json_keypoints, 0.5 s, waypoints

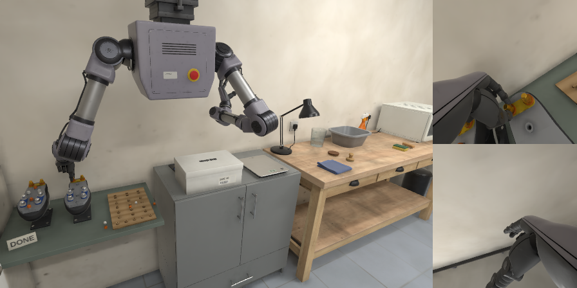R 236 -423 664, 2 -73 68, 82 40 41, 96, tips 15 -12 123, 26 105 124, 5 106 125, -16 106 122, -40 102 103. L 373 436 191, -1 1 -100, -100 -6 1, 2, tips 14 -34 124, 21 -59 125, 5 -45 63, -12 -42 56, -28 -39 51. Base. Camera -971 302 813, 83 -43 -34, -45 -89 3
{"right": {"points": [234.1, -335.4, 582.1, 188.9, -446.4, 640.5, 283.9, -399.5, 687.9], "thumb": [15.0, -12.1, 123.1], "index": [25.9, 105.4, 124.4], "middle": [5.0, 106.3, 125.3], "ring": [-16.1, 106.2, 121.7], "little": [-39.7, 102.0, 103.2]}, "left": {"points": [373.7, 434.5, 310.9, 361.5, 434.9, 191.0, 383.8, 436.3, 190.8], "thumb": [13.8, -34.2, 124.3], "index": [21.5, -58.5, 125.2], "middle": [5.0, -44.6, 63.0], "ring": [-11.7, -42.0, 56.4], "little": [-27.6, -39.5, 51.5]}, "base": [0.0, 0.0, 0.000]}

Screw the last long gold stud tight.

{"right": {"points": [234.4, -335.3, 581.3, 189.2, -446.3, 639.5, 284.1, -399.4, 687.0], "thumb": [15.0, -12.0, 123.1]}, "left": {"points": [376.6, 433.0, 310.9, 370.1, 441.9, 190.9, 382.4, 425.7, 190.8], "thumb": [16.3, -48.8, 119.7], "index": [20.5, -45.8, 120.4], "ring": [-11.5, -42.0, 56.3], "little": [-27.4, -39.6, 51.4]}, "base": [0.2, 0.1, -0.001]}
